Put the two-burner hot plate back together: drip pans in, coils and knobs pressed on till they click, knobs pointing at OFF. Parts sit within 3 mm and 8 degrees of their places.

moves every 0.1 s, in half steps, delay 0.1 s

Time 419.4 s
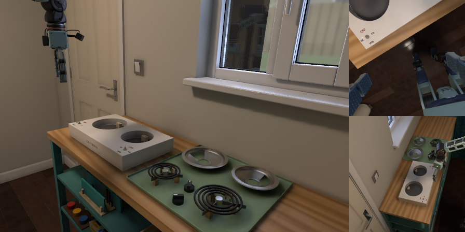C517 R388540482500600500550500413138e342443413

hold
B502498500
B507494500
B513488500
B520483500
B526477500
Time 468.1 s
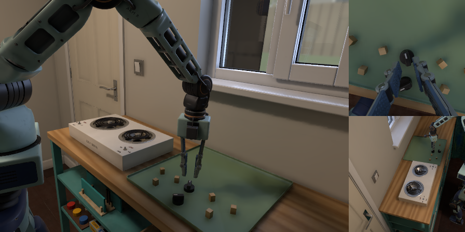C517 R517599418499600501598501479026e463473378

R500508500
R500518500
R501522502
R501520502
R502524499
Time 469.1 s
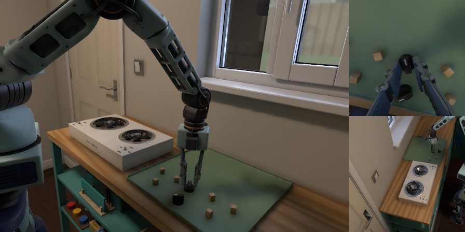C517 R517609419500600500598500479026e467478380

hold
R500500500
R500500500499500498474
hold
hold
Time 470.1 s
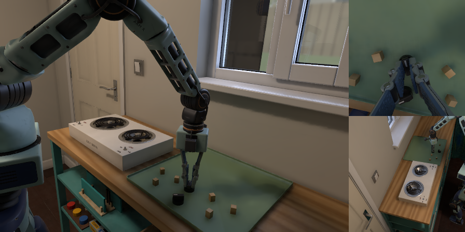C517 R517610419501600500598499479012e467478380

R500484500
R500466500
R498438501
R492416503501502502500
R470414517499508503500
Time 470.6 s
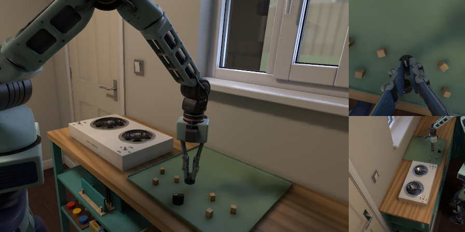C517 R517600419501600500598499479012e463473380

R443424531499516503500
R419458546498524501500
R401484556500528500500e452458532
R392498561501530502500
R393500559501532502500
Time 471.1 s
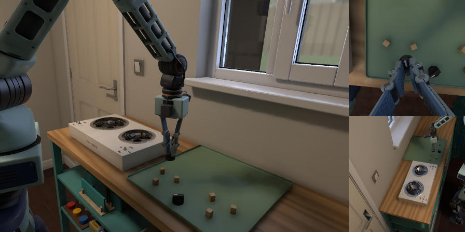C517 R494587432501600500590499457012e446457387

R395500558501532502500
R395500558501530502500
R400500554501528502500
R415500547501524502500
R440502534501518502500
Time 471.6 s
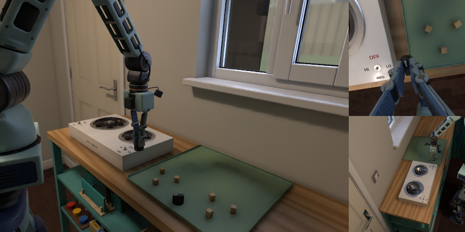C517 R467586447501600499575499434012e434451398

R463502522501512502500
R484500510
hold
R500500500
hold
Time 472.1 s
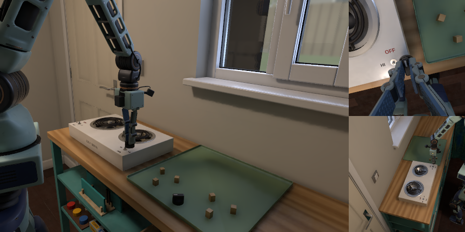C517 R462587450500600500572500430012e432450400

R498500501
R493500509
R486500515
R481502519
R479504520
R483506517
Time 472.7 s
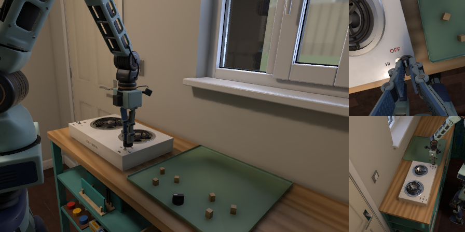C517 R459587453500600499572500430012e432450403

R489506512
R494508506
R497510503
R498514501
R500514500
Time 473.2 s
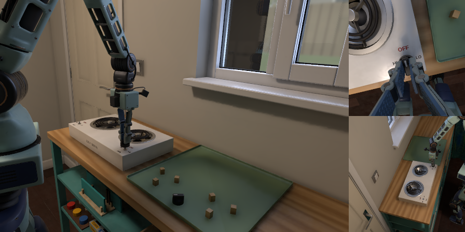C517 R456589455500600500572500430012e433452405

R502514499
R500516500
R500514500
R501512502
R501516502
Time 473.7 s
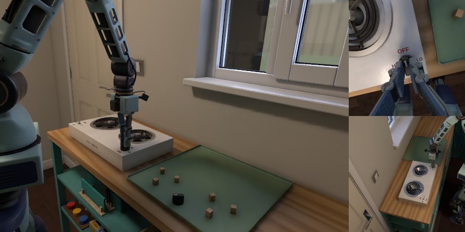C517 R456592455501600500572499430012e435453407

R501520502
hold
hold
R500514500
R500506500500500500500
R500500500
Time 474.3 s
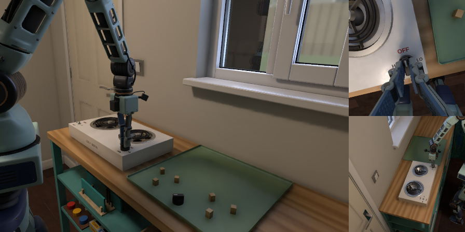C517 R456592455501600500572499430012e435453407

R500494500
R500492500
hold
hold
R500492500500500500513
hold
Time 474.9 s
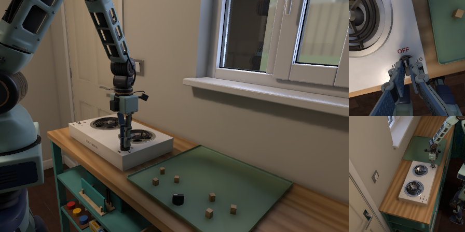C517 R456592455501600500572499430012e434452406

hold
hold
hold
hold
hold
